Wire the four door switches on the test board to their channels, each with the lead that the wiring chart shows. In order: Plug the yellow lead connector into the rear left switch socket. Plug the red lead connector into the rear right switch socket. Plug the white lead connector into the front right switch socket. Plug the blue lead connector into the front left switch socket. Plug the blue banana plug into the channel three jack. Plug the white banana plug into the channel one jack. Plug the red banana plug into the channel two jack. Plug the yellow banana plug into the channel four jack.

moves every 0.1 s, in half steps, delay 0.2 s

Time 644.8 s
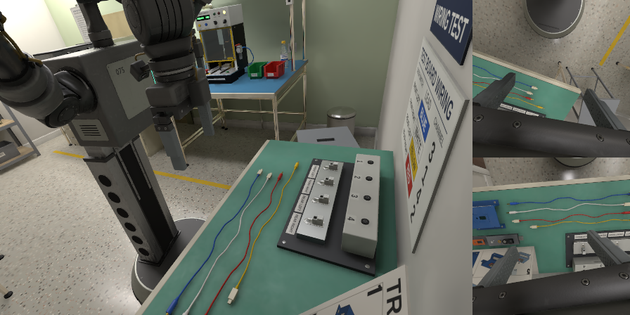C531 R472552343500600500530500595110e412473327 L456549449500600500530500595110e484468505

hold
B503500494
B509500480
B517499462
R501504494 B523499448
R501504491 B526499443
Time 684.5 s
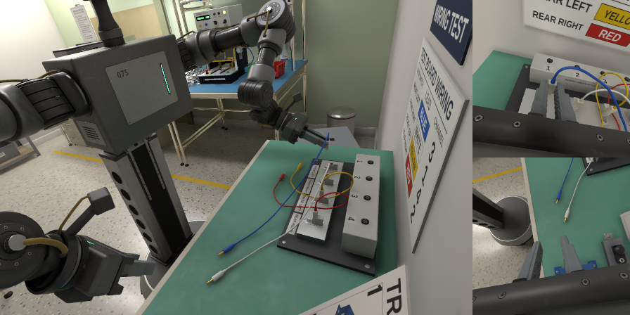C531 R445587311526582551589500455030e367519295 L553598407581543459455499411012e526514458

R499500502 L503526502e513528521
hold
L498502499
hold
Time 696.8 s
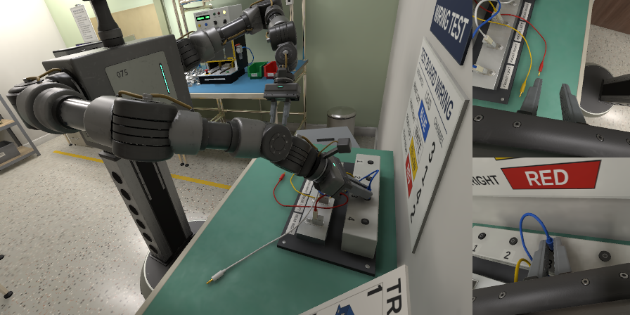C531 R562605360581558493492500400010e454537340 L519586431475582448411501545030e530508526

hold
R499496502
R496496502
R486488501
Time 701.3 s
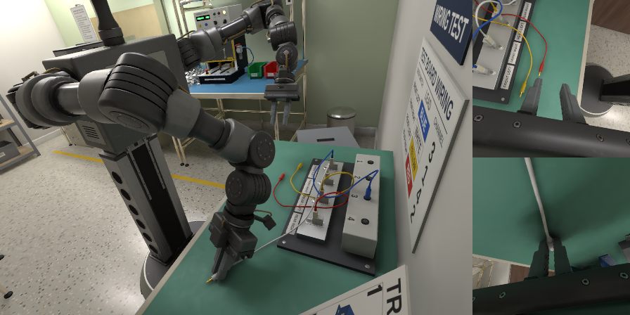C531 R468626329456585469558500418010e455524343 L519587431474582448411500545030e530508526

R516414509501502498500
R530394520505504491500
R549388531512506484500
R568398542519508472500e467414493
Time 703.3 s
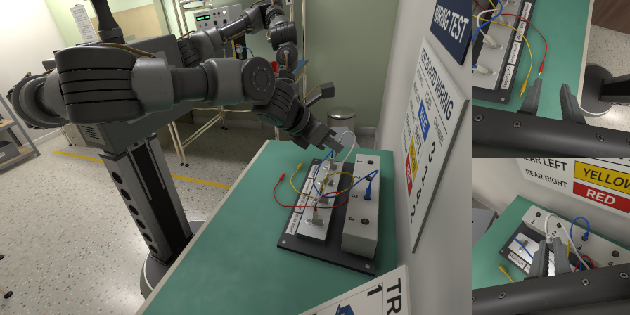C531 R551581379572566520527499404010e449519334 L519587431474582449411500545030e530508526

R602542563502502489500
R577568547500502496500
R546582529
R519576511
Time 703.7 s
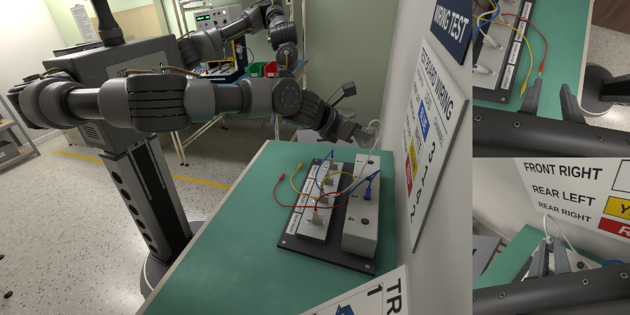C531 R574585392582554520524500403010e461532353 L519587431474582449411500545030e530508526

R505554503
R500528500
hold
hold
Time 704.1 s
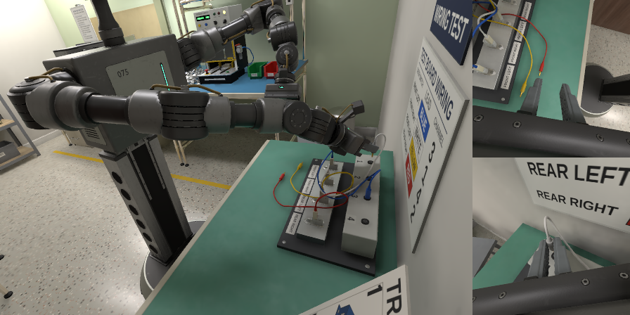C531 R580598395583553519523500403010e464543366 L519587431474582449411500545030e530508526

hold
hold
R499502502
R499506502
R497510501
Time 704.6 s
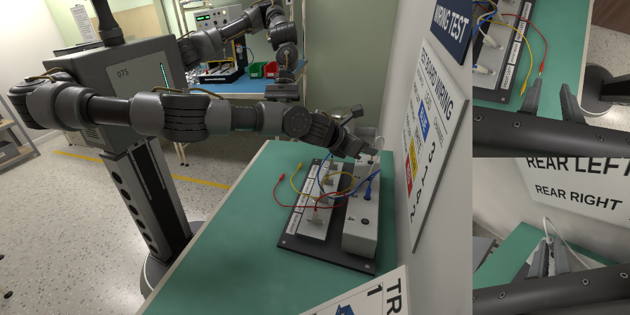C531 R580600396583553519523500403010e464544366 L519587431474582448411500545030e530508526

R497512501
R498512499
R500510500
R500510500
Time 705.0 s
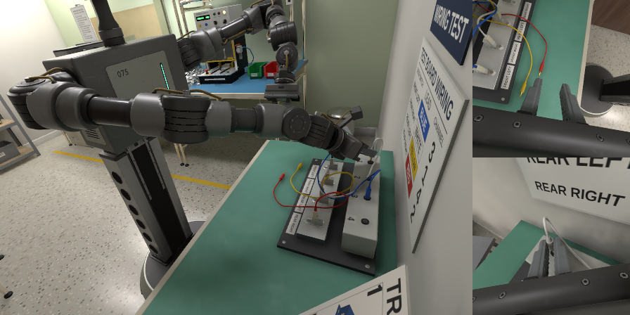C531 R580601396582553519523500403010e464545367 L519587431474582448411500545030e530508526

R499512502499500502500
R499514502
R499516502
R499518502
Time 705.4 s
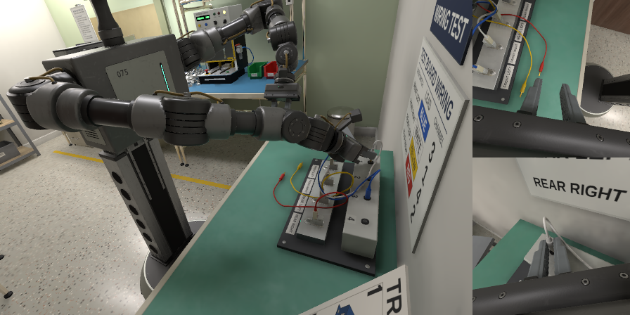C531 R580603396583553519523500403010e464547367 L519587431474582448411500545030e530508526

R499516502
R499520502500498504500
R499524502
R499528502499500506500
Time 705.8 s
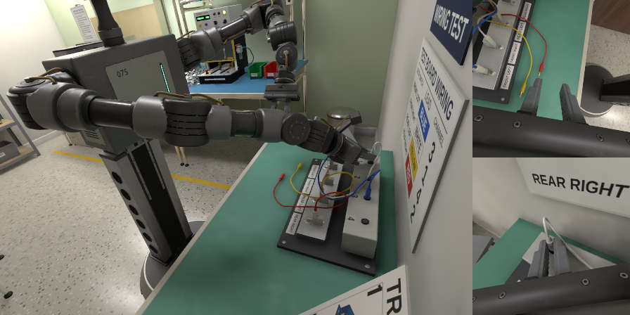C531 R580604396583553519523499403010e464548368 L519586431474582448411501545030e530508526

R497530501
R496524502
hold
hold
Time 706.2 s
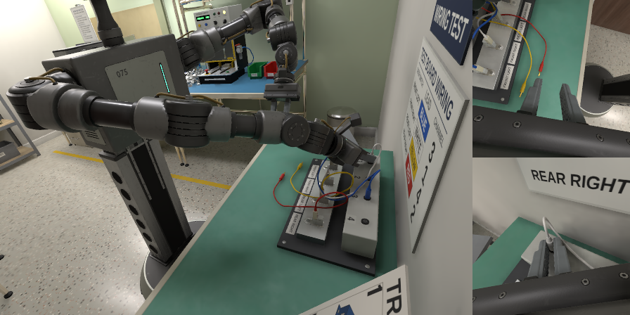C531 R580605396583553519523499403010e464549369 L519586431475582448411501545030e530508526

R497516501
R497510501500498507512
R496508502
hold
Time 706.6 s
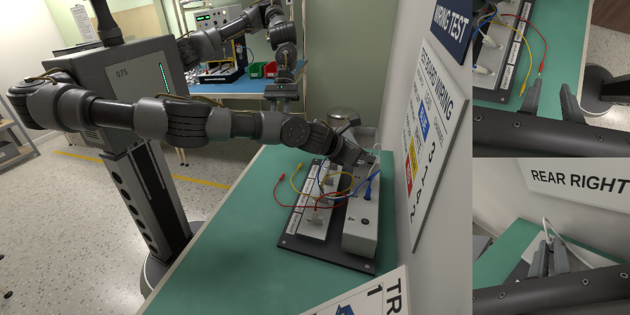C531 R580605396583553519522499403010e464549369 L519586431475582448411501545030e530508526

hold
R498496499
R484488495499500502500
R468474491
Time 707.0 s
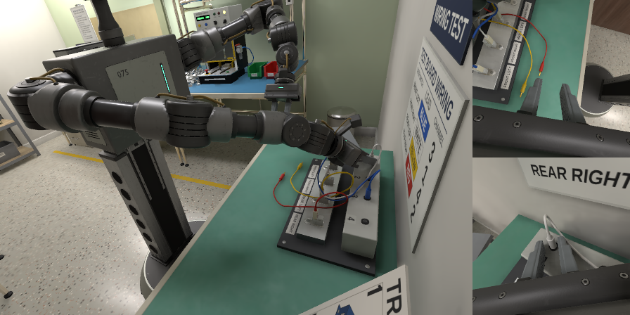C531 R579607396582555519523500403022e464549369 L519587431474582448411500545030e530508526

R442446485 L498500499
R421420480500498500500e467416386
R406414471500492504500e455410382
R395424465499484506508e442418388
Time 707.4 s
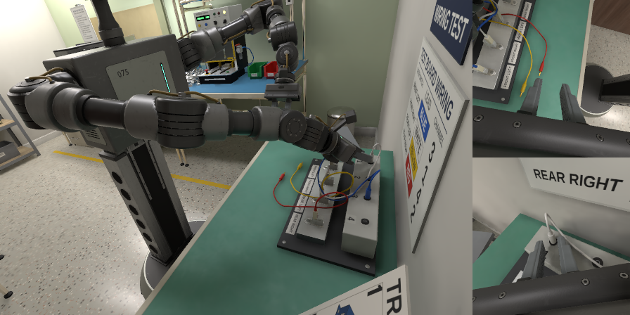C531 R574602395581555519523499403022e462543358 L520587431474582448411500545030e530508527

R385446455498476511500
R373470448496468514500
R367484442495462516500
R363488442493460517500 L499500497
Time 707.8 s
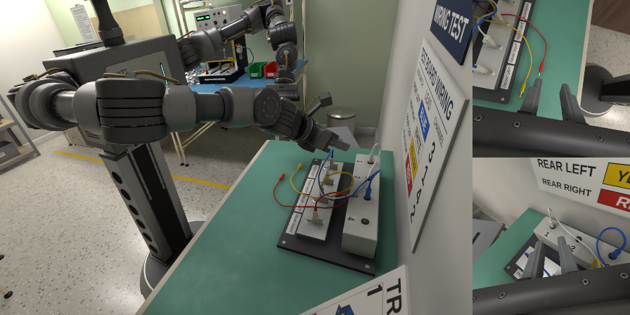C531 R554587388577558525532499405023e451526335 L519587431474582448411500545030e530508527

R363490442491460516500 L497504485504500498500
R365492443491460516500e408454435 L495508469512502495500
R364496440491460516500 L492518449529502486500
R363498437489460515500 L490526437546504476500
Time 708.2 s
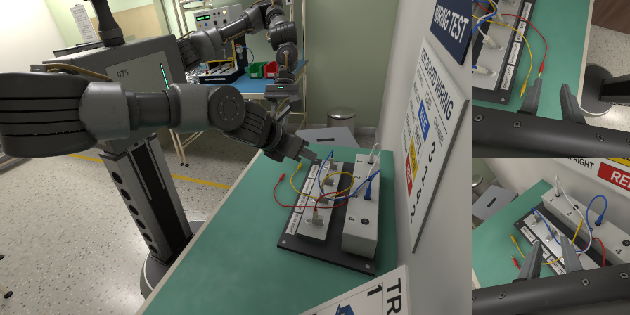C531 R527584376563567540554499416030e433518317 L519587430475582449411500545030e530508525

R360498438489460515500 L490538434561504466500
R360498438489460512500 L490548441568506463500
R360498438489462512500 L492560454569506461500e427476250
R363498442489464512500 L497566466566504462500
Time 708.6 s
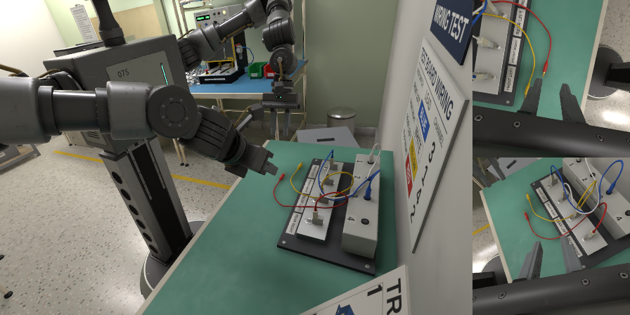C531 R501583364545575548574499433030e414510306 L518592419486596474412500547030e531498494

R376498447491472508500e412474481 L499570478557504466500e417552309
R393500454494482506500e414482485 L497570485544504472500e430574353
R422500467 L499558495526502483500e456564412
R449500480498496503500 L500540500512502491500
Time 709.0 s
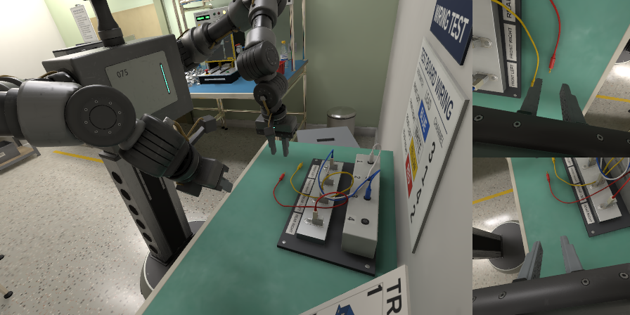C531 R475583352529581551587499452030e396505301 L517604412509598518413499550030e516499449

R474500492 L502522504
hold
hold
hold
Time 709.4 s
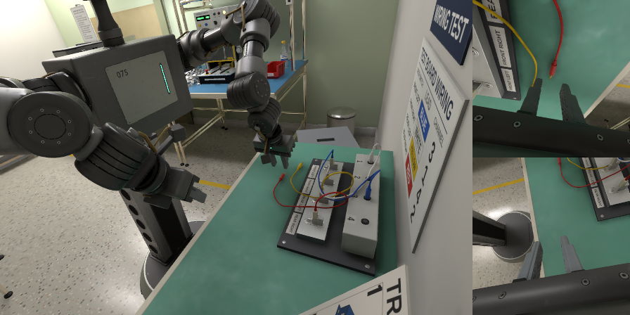C531 R463583347526582551589500455030e385504299 L516613411517594530414500551030e511509437

hold
L501510503504498498491
L501522505510498494500
L501536505520498489500
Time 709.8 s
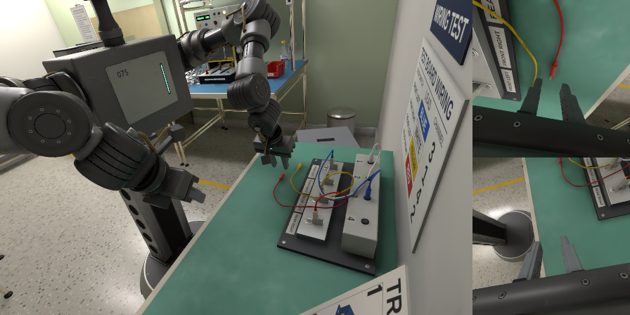C531 R463583347526582551589500455030e385504299 L517613411518594530414500551030e511509437

L501542505528498484500
L500542504522498485500
L499540502512500491500
L501530503
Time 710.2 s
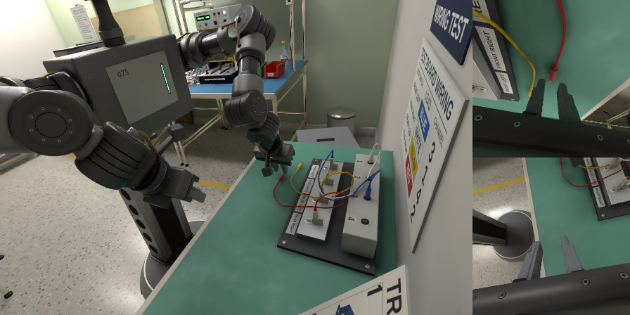C531 R463583348526582551589500455030e385504299 L517619412523588541413499550021e504517429

L501522503501500498479
hold
hold
hold
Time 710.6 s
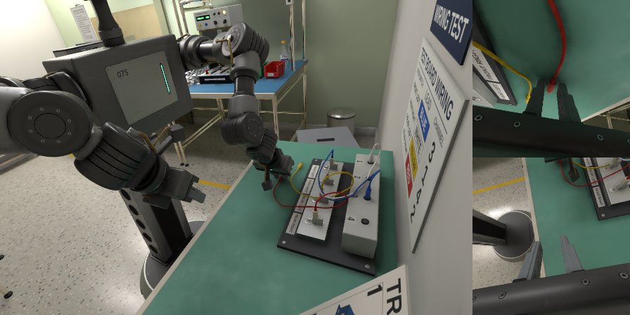C531 R463583348526582551589500455030e385504299 L517626412526585546413500550020e500524424

hold
hold
L502490501
L503472499
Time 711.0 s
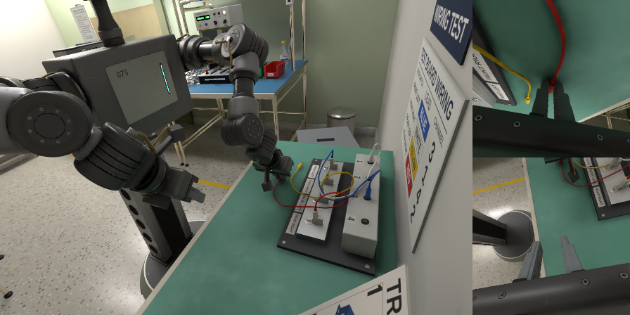C531 R463583347526582551589500455030e385504299 L517626412526585546413500549010e500524424

L504438498496498502500
L504410498493494505500
L510388494481482510500
L516384493468470516500
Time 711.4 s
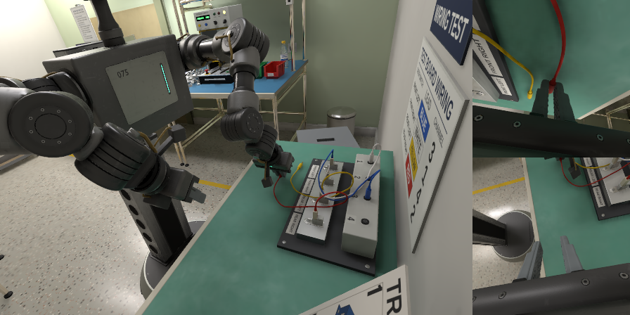C531 R463583347526582551589500455030e385504299 L517621412526585545413500549010e501519425

L524386486451460520500
L532396481442454520500
L543404474437450517500
L552412466436448511500
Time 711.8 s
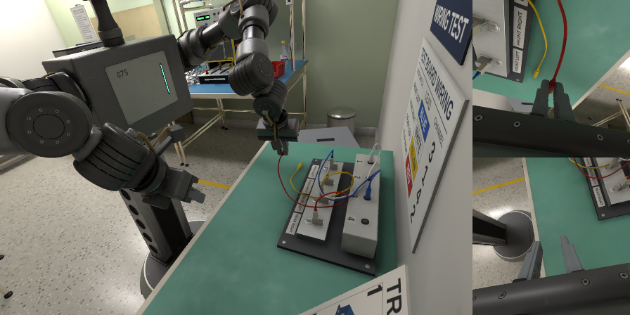C531 R463583347526582551589500455030e385504299 L520598410512595530406501533010e512500442

L565426455434448506500
L578440446434448499500
L590454441433448491500e539528601
L596464438432448486500e532538581
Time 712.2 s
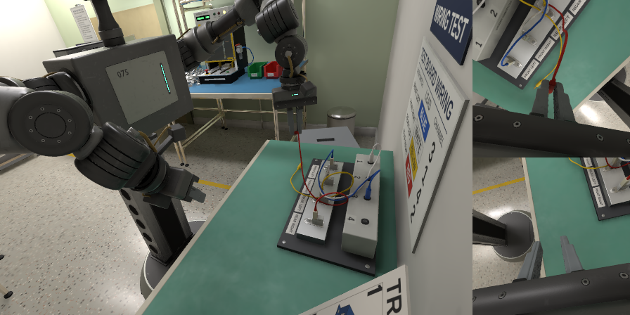C531 R463583348526582551589500455030e385504299 L530581403501599489400501499010e525495471

L597472436433448480500
L598480434436448475500
L601496433442450469500
L600518435449452468500
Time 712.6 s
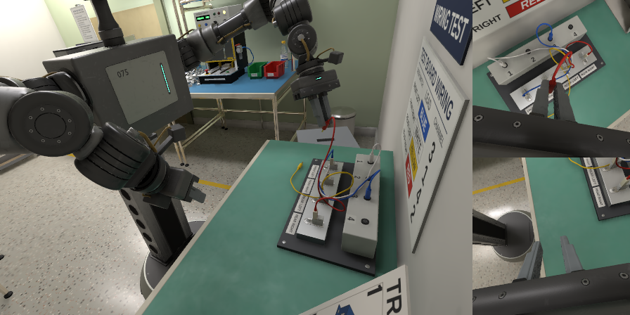C531 R463583348526582551589500455030e385504299 L548573392519584450407500464010e531501487

L581560448462464474500
L558596464478478483500e507594467
L531616483490490490500e504586472
L510610494e502574480
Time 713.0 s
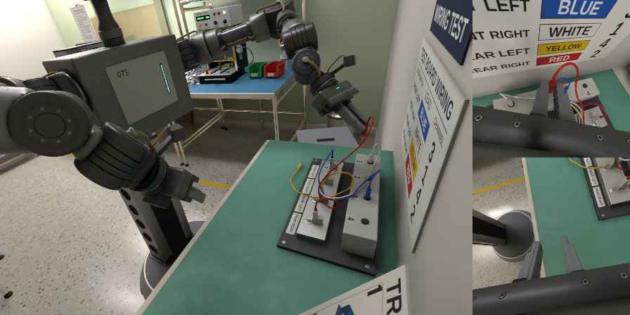C531 R463583347526582551589500455030e385504299 L567576380551558436422499437010e535516484

L497586501e499558490
L496558500e500540493
L498528499500500500500e500518496
L498510499e500502496
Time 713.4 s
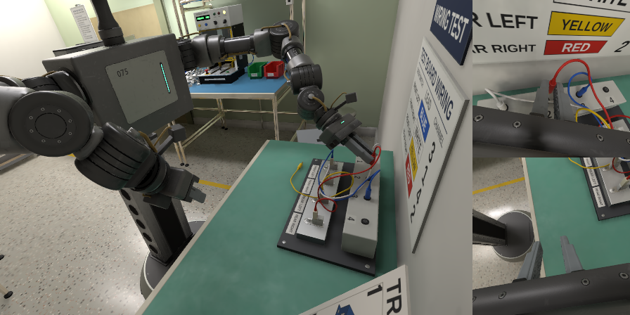C531 R463583348526582551589500455030e385504299 L571596377556553436425500434010e535531480

Le503498499
hold
hold
L500502500
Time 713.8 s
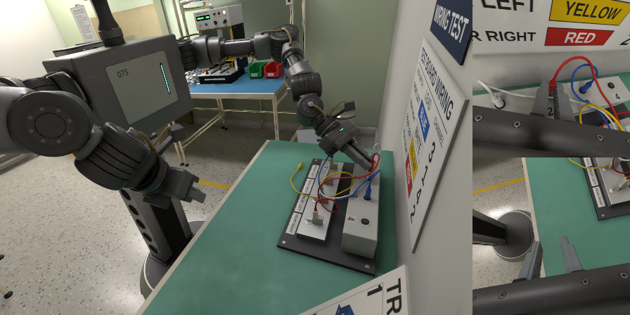C531 R463583347526582551589500455030e385504299 L571599377556553436425500434010e535533480

L502506501500502500500
L501510503
L501512503
L500512500
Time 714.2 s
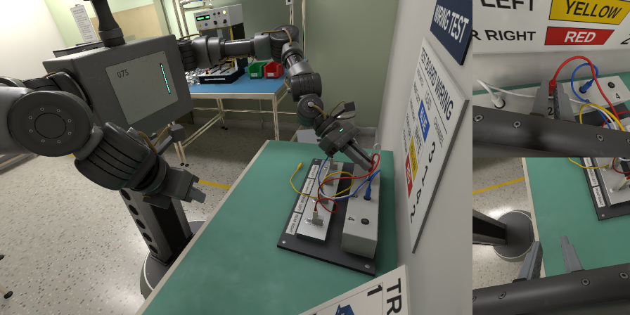C531 R463583347526582551589500455030e385504299 L571600377556553436425500434010e535533480

L498512499
L498510499502500501500
L499510502
L499512502
